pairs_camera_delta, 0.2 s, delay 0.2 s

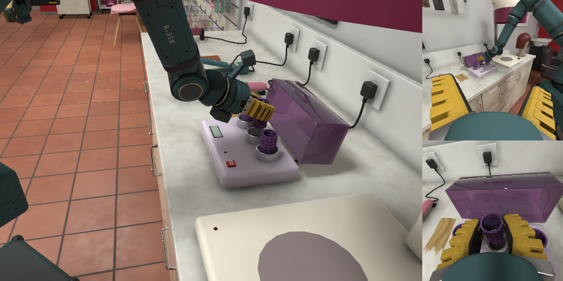R 109 -75 709, 78 21 58, 42 50 -75, 32. L -429 -329 782, 85 36 -38, -52 59 -62, 87. Camera 1304, 3 -84 -54

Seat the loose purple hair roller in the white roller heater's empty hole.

R: position x=-5 y=+26 z=+14 grip=-5 | L: position x=+0 y=+0 z=+0 grip=+1
